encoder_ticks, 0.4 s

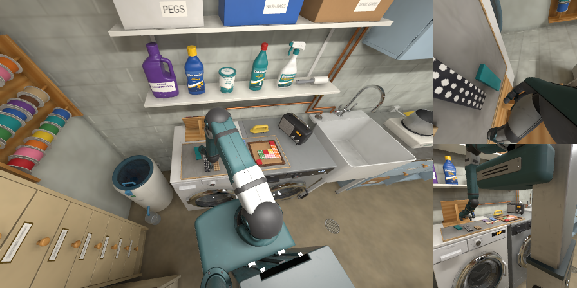R joints -6 69 106 -49 -57, 632 39 76, 51 -46 -73, 67 74 0, 39, tips 15 10 125, 15 84 125, 6 43 75. Torso joints 864. Base. Camera 12 152 958, 58 -17 -79, -28 -96 0
1981,2828,3254,1489,1396,39,15,10,125,15,84,125,6,43,75,864,0,0,2048

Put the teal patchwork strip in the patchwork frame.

1903,2895,3154,1492,1363,39,15,9,125,15,84,125,6,43,75,864,0,0,2048
